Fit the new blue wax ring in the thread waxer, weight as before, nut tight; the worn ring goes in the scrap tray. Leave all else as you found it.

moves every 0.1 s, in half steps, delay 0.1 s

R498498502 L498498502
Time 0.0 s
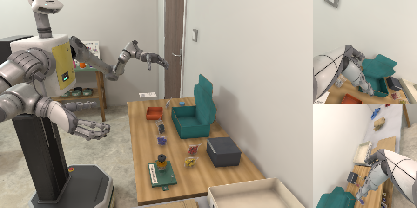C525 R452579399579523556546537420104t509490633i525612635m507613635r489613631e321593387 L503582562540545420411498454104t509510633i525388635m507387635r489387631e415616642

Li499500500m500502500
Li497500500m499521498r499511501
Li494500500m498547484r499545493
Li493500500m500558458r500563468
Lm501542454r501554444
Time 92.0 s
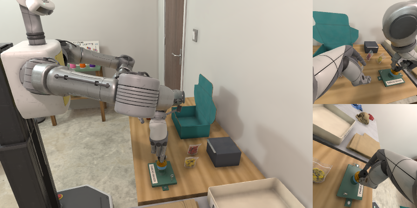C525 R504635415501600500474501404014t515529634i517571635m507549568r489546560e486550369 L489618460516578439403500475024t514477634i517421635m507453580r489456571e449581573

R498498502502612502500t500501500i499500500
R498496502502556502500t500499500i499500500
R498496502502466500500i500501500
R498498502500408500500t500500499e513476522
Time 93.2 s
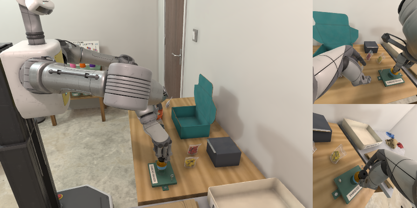C525 R504635415499600500575501434022t514524634i516576636m507548573r489545567e477538358 L489618460515578439403500475024t514477634i517421635m507453580r489456571e449581573

R496498501500388498500t500501500m500500502r500499503
R496498499502388500500m500500502r500499502
R496498499502386500500i500499500m500499504
R498496500502404500500t501504500i500496500e441472462
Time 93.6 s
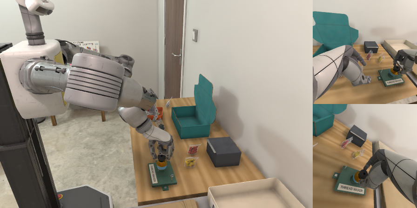C525 R504635415499600499599501512021t514525634i516577636m507548577r489544571e461531343 L489618460515578439403500475024t514477634i517421635m507453580r489456571e449581573

R498496500504432501500t501505500i500494500
R500496502504450501500t501505500i500494500
R498498502504456501500t500502499i500496499
R496498501504456501500t501513496i502486496m500500498r500500498e511472518
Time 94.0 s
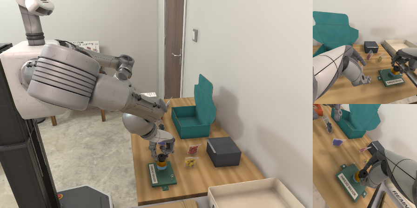C525 R503634416500600499581501559016t515528634i516574636m507547580r489543571e456527341 L489618461516578439403500475024t514477634i517421635m507453580r489456571e449581573

R500496500502468498500t502523493i504476492m500500496r500500497
R504496499t502525492i505472490r500500497
Rt502525491m500500497r500500497
Rt502527491i503472490m500500497r500500497
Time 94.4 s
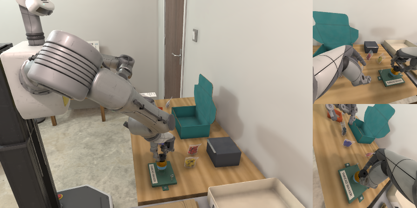C525 R503635415500600500569500573012t515531634i518572635m507547577r489543568e457524343 L489618461516578439403500475024t514477634i517421635m507453580r489456571e449581573

Rt502526491m500500497r500500497
R498498502502512502500t503526491m500500497r500501497
R498498502500530502500t503526491i505473490m500500497r500501497
R500498500500542500500t502524492i504475491m500500497r500501497
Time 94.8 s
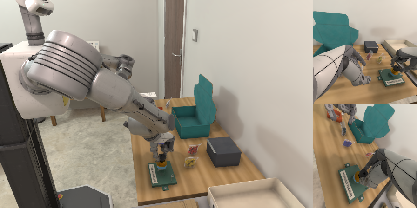C525 R503635416499600500573500569012t515531634i516572635m507547573r489544564e456526341 L489618461516578439403500475024t514477634i517421635m507453580r489456571e449581573

R500498500500546498500t502522493i504477492m500500497r500501497e498532488
R500498500500548500500t502521493m500500497
R500498500498564500500t502521494i504478493m500501497r500501499
R500498500498590500500t502521494r500502499
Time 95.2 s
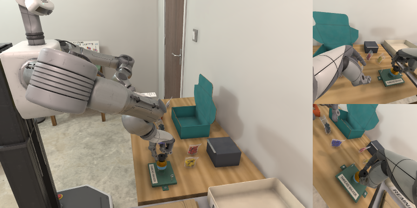C525 R503635415499600501592501540013t515531634i517572635m507547569r489545561e457532340 L489618460516578439403500475024t514477634i517421635m507453580r489456571e449581573

R500498500498608500500t502522493i502477492
R500498500498614500500t502523492
R498498500498614500500t502524492i502478492e587538577
R498498500498614500500t502523493i503480493e582532584
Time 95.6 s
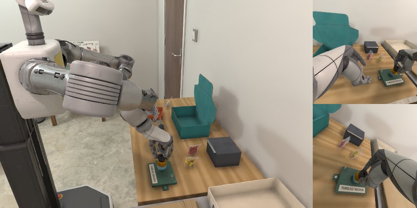C525 R504635416500600502593501463014t515530634i516571635m507548568r489547560e473540352 L489618461516578439403500475024t514477634i517421635m507453580r489456571e449581573

R498498500496612501500t502522493
R496498499496612501500t502523493
R496498499498614502500t502523493e540536555
R496498499500614502500t503524492e529524545
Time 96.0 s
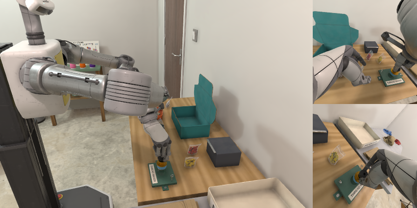C525 R504635415501600501536501407014t515529634i516571635m507548568r489547560e484547365 L489618461516578439403500475024t514477634i517421635m507453580r489456571e449581573

R496498499500614502500t502524492e521512534
R496496501500614502500t502522493
R498498502500612502500t501511498i502490498
R498498502502612502500t500499500i500499500
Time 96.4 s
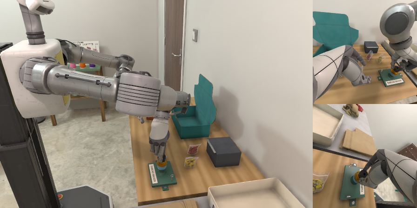C525 R504635415501600500454500411014t515529634i516571635m507548568r489547560e486551369 L489618460515578439403500475024t514477634i517421635m507453580r489456571e449581573

R498496502502556502500i500501500
R498498502502466500500t500499500
R497498504500406500500i500501500
R497498504500390500500t500499500i500501500e509468518
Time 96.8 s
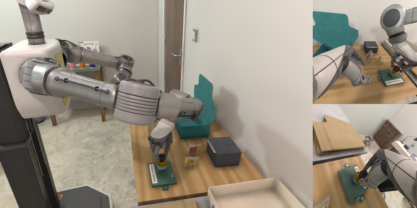C525 R504635415500600501443501418017t515527634i516572635m507548568r489547560e486551368 L489618460515578439403500475024t514477634i517421635m507453580r489456571e449581573

R497496504500386500500t500497500i500503500
R498496502500386500500
R498498500500388500500t500498500
R498498500500388498500m500499504r500498503
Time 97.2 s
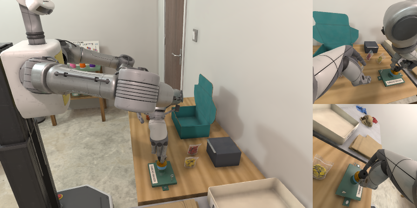C525 R504635415500600501523501403021t514524634i516575635m507548568r489547560e484544366 L489618460515578439403500475024t514477634i517421635m507453580r489456571e449581573

R496496501500388498500m500499506r500497507
R495496503500388498500i500501500m500500506r500497507
R498498502500388500500t500501500m500500507r500499507
R498498500500388500500m500500506e423460427
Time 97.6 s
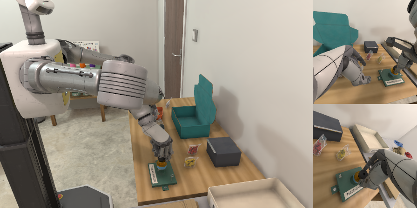C525 R504635416500600500588500452021t514524634i516576635m507548574r489544567e473537353 L489618460515578439403500475024t514477634i517421635m507453580r489456571e449581573

R496496499502388498500m500499504r500500503
R496496501502388500500m499500503r500500502
R496496499502404500500t501504500i500496500
R500496500504432501500t501505500i500495500e468478483
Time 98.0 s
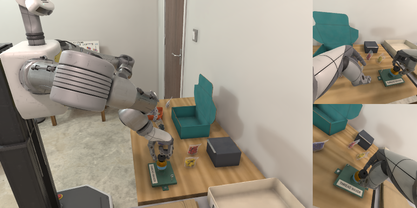C525 R503635415500600498595501531020t514525634i516577635m507547579r489544571e458530341 L489618460516578439403500475024t514477634i517421635m507453580r489456571e449581573

R500498500504450501500t501505500i500495500
R498498502504456501500t500501500i500498500
R496498501504456501500t501511497i502488497m500500499r500500498
R500498500502482500500t502521494i504477493m500500496r500500497
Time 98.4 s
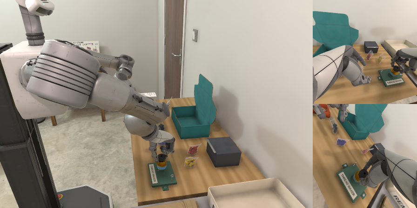C525 R503635415500600499575501566015t515529634i516575636m506547580r489544571e456526342 L489618461516578439403500475024t514477634i517421635m507453580r489456571e449581573

R502498500502520500500t502526491i504471490r500500497
R500498502502542500500t502522492i503477492m500500497r500500497
R500496500500548500500t501519494i502480494m500500497r500500497
R500496500500550500500t502522492i504477492m500500497r500500497
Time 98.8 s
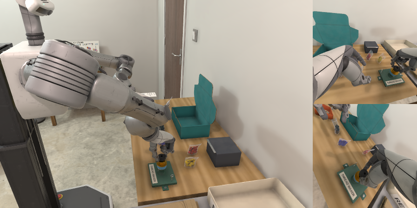C525 R503635415499600500584500555012t515531634i517572635m506547576r489544567e456529340 L489618460516578439403500475024t514477634i517421635m507453580r489456571e449581573

R500496500498570500500t501517495i501482495m500500497r500500497
R500496500498594500500t501510497i501490497m500500497r500501497
R500496502498608498500t501513496i501487496m500500497r500501497
R500496500498614498500t502517495i502484495m500500497r500501497
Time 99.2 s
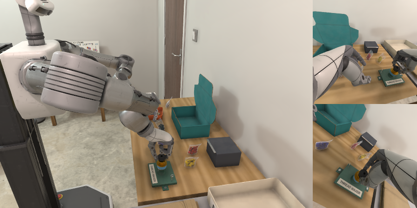C525 R504635416499600501600501500013t515530634i517572635m507547572r489545564e466535346 L489618461516578439403500475024t514477634i517421635m507453580r489456571e449581573

R500498500498614500500t502521494i502482494m500501497
R498498500498614502500t503524492i502480493r500501498e578536584
R498496500496614501500t503527491i502478493
R498496500496612501500t504528490i503477492m500501499r500501499
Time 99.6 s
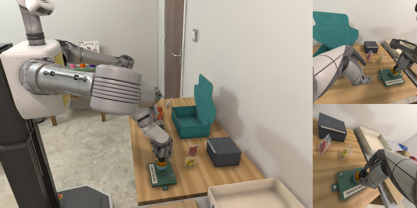C525 R504635415500600502567501426014t515529634i517571635m507548568r489546561e481543361 L489618460516578439403500475024t514477634i517421635m507453580r489456571e449581573

R498496500498612502500t504528490e535534548
R496496499500614502500t503528490
R498496500500614502500t503528490e516522525 Le500498502
R498496500500614502500t503524492i502480493
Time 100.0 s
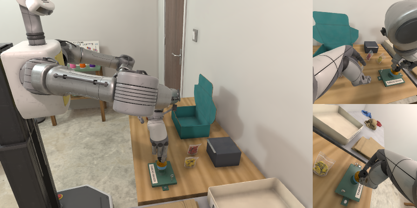C525 R504635415501600501490501400014t515530634i517571635m507549568r489546560e486549369 L489618460516578439403500475024t514477634i517421635m507453580r489456571e449581573

R498496500500614502500t501510498i501492498
R498496500500608502500t500499500i501500500
R498496502502538500500i501500500
R498498502502450500500i500501500
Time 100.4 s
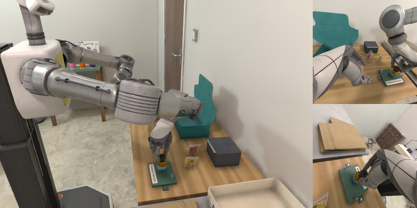C525 R504635415500600499425500434016t515528634i517572635m507549568r489546560e485554367 L489618460516578439403500475024t514477634i517421635m507453580r489456571e449581573

R498498502500400500500t500500499e510472516
R497496504500388500500t500499500i500502500
R498496502500388500500t500498500i500503500
R496498499500388500500i500502500
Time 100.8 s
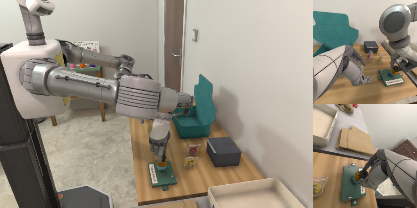C525 R504635415500600501485500401018t515527634i517574635m507549568r489546560e486548368 L489618461515578439403500475024t514477634i517421635m507453580r489456571e449581573

R496498499500388500500m500499502r500499502
R498498502500388500500e473460465
R497496504500388498500m500499506r500498505
R498496502500388498500
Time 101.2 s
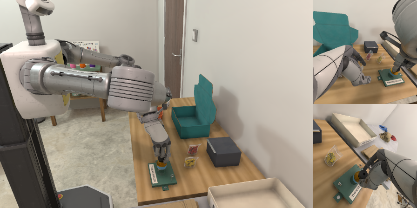C525 R504635415500600500563501423020t514525634i517575635m507548569r489545562e480540360 L489618460515578439403500475024t514477634i517421635m507453580r489456571e449581573

R496498499500388500500i499501500m500500506r500499506
R496498499500388500500m500500505r500499505
R496498501502388500500m500500502r500500505e418464432
R496496501504390501500i500499500m500500504
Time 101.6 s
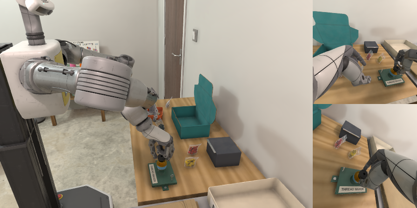C525 R504635415499600499600500495021t514525634i517576635m507547577r489543569e464533346 L489618460515578439403500475024t514477634i517421635m507453580r489456571e449581573

R498496500504410501500t501504500i500496500r500500502
R500496498504436499500i500495500
R500498500504452501500i500495500
R498498502504456501500t501503501i499500500e503478509
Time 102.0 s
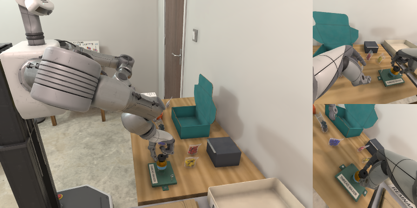C525 R503635415500600499585501553016t515528634i516574636m507547580r489543571e456529340 L489618460516578439403500475024t514477634i517421635m507453580r489456571e449581573

R496496501504456501500t500506499i501491498r500500499
R500496500502472498500t501516495i502481494m500500497r500500497
R506496499t502525491i504471490
Rt502525491i504473490m500500497r500500497
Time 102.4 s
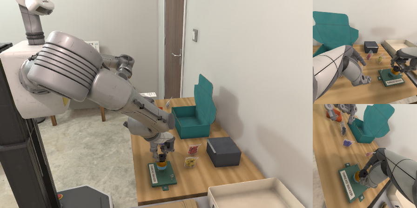C525 R503635415500600500569500573013t515530634i516572635m507547578r489544569e457524343 L489618461516578439403500475024t514477634i517421635m507453580r489456571e449581573

Rt503526491i505473490m500500497r500500497
Rt503526491m500500497r500500497
R496498501500516502500t502526491m500500497r500500497
R496498501500534502500t502526491m500500497r500501497
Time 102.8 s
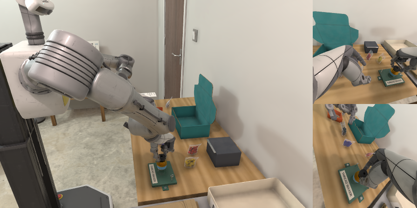C525 R504635415500600500569500572012t515531633i518572635m507547574r489544566e457525342 L489618460516578439403500475024t514477634i517421635m507453580r489456571e449581573

R498498502500546500500t502526491m500500497r500501497
R500498502500548500500t503526491m500500497r500501497
R500498502500552500500t503526491m500500497
R500498502498572500500t503526491m500500497r500501498
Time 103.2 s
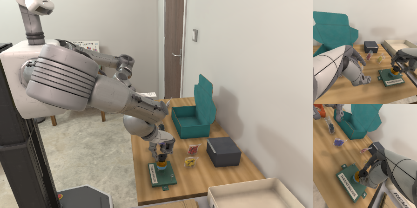C525 R504635415499600500588500547012t515531634i518572635m507547571r489545562e457530340 L489618460516578439403500475024t514477634i517421635m507453580r489456571e449581573

R500498502498598500500t503526491m500501498e561528538
R500498500500612500500t503526491r500502499
R500498500498616500500t503526491m500501499e589534575
R500498502498616500500t503526491
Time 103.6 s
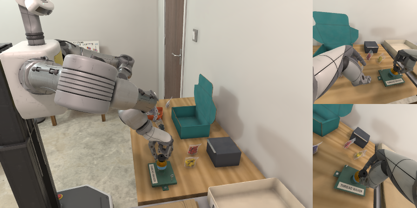C525 R504635415499600502598501478013t515530634i518571635m507548568r489546560e471536351 L489618461516578439403500475024t514477634i517421635m507453580r489456571e449581573

R500498502496614499500t504527491
R498498500496616499500t504527491i502475491
R498498500498616502500e548540565
R498498500498616502500
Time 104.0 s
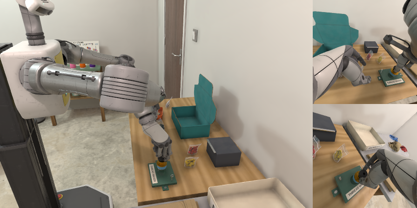C525 R504635415500600501549501413014t515530634i516570635m507549568r489547560e483545364 L489618460516578439403500475024t514477634i517421635m507453580r489456571e449581573

R498498500498614502500t504525491i504478492
R498498500498614502500t504524492i504479493e516524525
R498498502500614500500t503519495i503483495
R498498502500616500500t501507499i500494499
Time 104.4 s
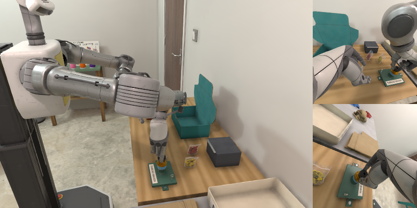C525 R504635415500600500469500405014t515530634i517571635m507549567r489547560e486550369 L489618460516578439403500475024t514477634i517421635m507453580r489456571e449581573

R498498500500606500500t500499500i499500500
R498498500500530500500
R498498502500444500500t500499500i500500499
R497496504500400500500i500501500
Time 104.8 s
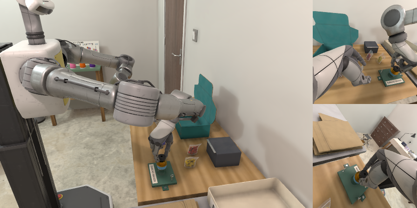C525 R504635415500600501433501426017t515527634i516572635m507549567r489547560e486552368 L489618460515578439403500475024t514477634i517421635m507453580r489456571e449581573

R497496504500390500500t500498500i500502500e505468509
R496498501498388500500t499497500i500503500
R498498502498388500500
R498496500500388500500m500499504r500499503
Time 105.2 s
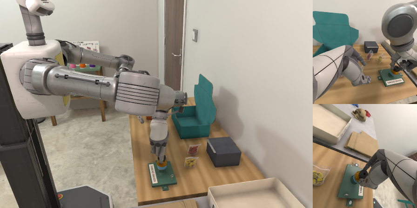C525 R504635415500600500508500400020t514525634i516575635m507549567r489547560e485546367 L489618461516578439403500475024t514477634i517421635m507453580r489456571e450581573

R496496501500388498500m500498507r500497506
R496496501500388498500t500501500m500498508r500497507e458460447
R498496502500388498500m500499507r500498507
R498498502500388500500m500500502
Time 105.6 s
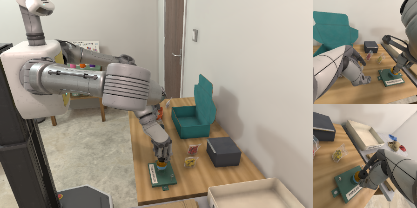C525 R504635415500600500580500439021t514524634i516576635m507546575r489544567e476538356 L489618460515578439403500475024t514477634i517421635m507453580r489456571e449581573

R496498501502388500500m500500502r500500503
R496498499502388500500m500500502r500500502e418466434
R496498497502392500500t500502500m500501504
R498496500504414499500t501505500i500496500
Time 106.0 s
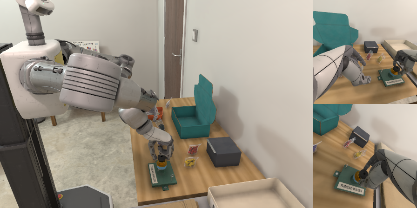C525 R503635415499600498598501519020t514525634i516577635m507546578r489543571e460531343 L489618460516578439403500475024t514477634i517421635m507453580r489456571e449581573

R500496500504438499500t501505500
R500496500504452501500t501505500i500496500e490480498
R498498502504456503500t500504499i501496499
R498498502502462502500t501514496i502485496m500500497r500500498
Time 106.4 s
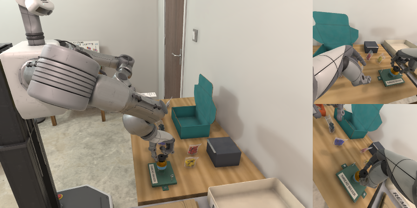C525 R503635415500600499579501561015t515529634i516575636m507547580r489543571e456526341 L489618460516578439403500475024t514477634i517421635m507453580r489456571e449581573

R500498500502494500500t502523492i504475492r500500497
R502498500502530500500t502525491i504473491m500500496r500500497
R500498500500546500500t502527491i504473491m500500497r500500497
R500496500500548498500t502526491m500500497r500500497e503528494
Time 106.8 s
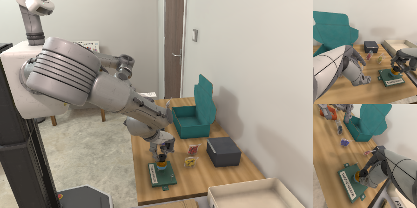C525 R503635415499600500580501559012t515531634i517572635m507547577r489543568e456528340 L489618460516578439403500475024t514477634i517421635m507453580r489456571e449581573

R500496500500556498500t502526491m500500497r500500497
R500498500498580500500t502527490m500500497r500500497
R500498500498602500500t502526491i504474491m500500497r500501497
R500498500498612500500t502526491i504476491m500500497r500501497
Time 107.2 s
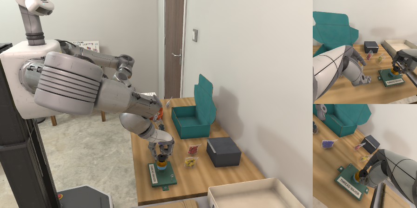C525 R503635416499600501599501513012t515531634i516572635m507547573r489544564e463535344 L489618461516578439403500475024t514477634i517421635m507453580r489456571e449581573

R500498500498614500500t502525491m500500497r500501497e587538573
R498498500498614500500t502524492i503478493m500500497r500501498
R498498500498614502500t502525491i502478492m500501498e574528583
R498498500498614502500t503528490i503477492m500501498r500502499
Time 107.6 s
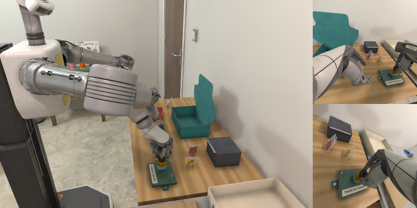C525 R504635416500600502576501435013t515530634i517571635m507547569r489545561e479542359 L489618460516578439403500475024t514477634i517421635m507453580r489456571e449581573

R498496500496614501500t503527491
R496496499498612502500t503526491i504478492
R498498500500612502500t503526491e521526534 Le500500502
R498498500500614502500t503527491e516510527
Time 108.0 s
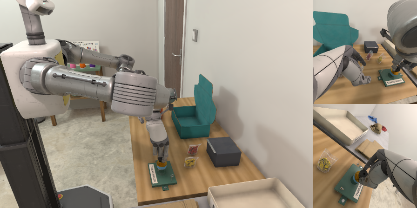C525 R504635415501600501503501400013t515530634i518571635m507548568r489547560e486549368 L489618460516578439403500475024t514477634i517421635m507453580r489456571e449581573

R498496500500614502500t502518495i501486496e508504513
R498496500500614502500t500504499i500497499
R498496502502586502500t500499500i501500500
R498498502502504500500i501500500
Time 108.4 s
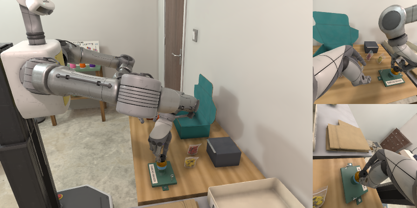C525 R504635415500600499429500429015t515529634i517572635m507548568r489547560e486551368 L489618461516578439403500475024t514477634i517421635m507453580r489456571e449581573

R498498502502426500500t500499500i501501500e509482518
R497496504500392500500i500501500
R497496504500388500500t500498500i500503500
R498496502500386500500
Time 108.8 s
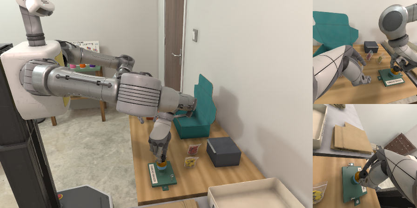C525 R504635415500600500472500404018t515527634i518573635m507548568r489547560e486547370 L489618461516578439403500475024t514477634i517421635m507453580r489456571e450581573

R498498500500386500500e490460488
R498498500500388500500t500498500m500499504r500499503
R496498501500388500500t500499500i499500500m500499506r500499506
R495498503500388498500i499501500m500500506r500499506
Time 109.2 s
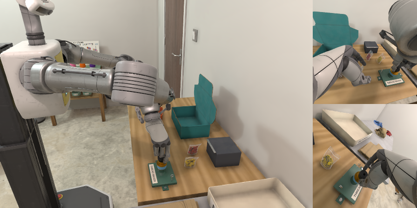C525 R504635415500600501553501415021t514524634i518575635m507548570r489546562e482539363 L489618460515578439403500475024t514477634i517421635m507453580r489456571e449581573

R496496501500388498500i499501500m500500507r500499505
R496496499500386500500m499500506r500498504
R496498499500386500500m499499505r500498504e419464426
R496498499502388500500m500500502
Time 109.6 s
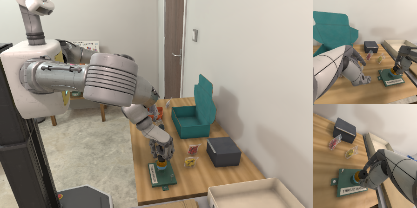C525 R504635415499600499599500483021t514524634i517576635m507547578r489544569e467532349 L489618460515578439403500475024t514477634i517421635m507453580r489456571e449581573

R496496501502396500500t500503500i499498500m500500502r500500502
R498496500504418499500t501506500i499496500r500500501
R500498500504440501500e481478491
R500498500504450501500t501505500i500495500
